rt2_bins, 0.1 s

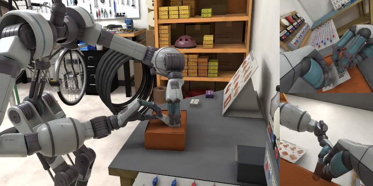R 632 -100 113, 83 42 -36, 35 10 93, 0, tips 22 50 153, 31 66 155, 6 67 154. L 701 -91 98, 1 -1 -100, -35 94 -1, 20, tips 21 -37 154, 30 -78 155, 6 -77 154. Base. Camera 993 -1142 591, -36 87 -32, 93 37 -6

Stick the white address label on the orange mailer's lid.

0 128 128 128 128 128 128 254 128 128 128 128 128 128 128 128 128 128 128 128 128 128 128 211 128 128 127 128 128 128 128 127 129 128 128 128
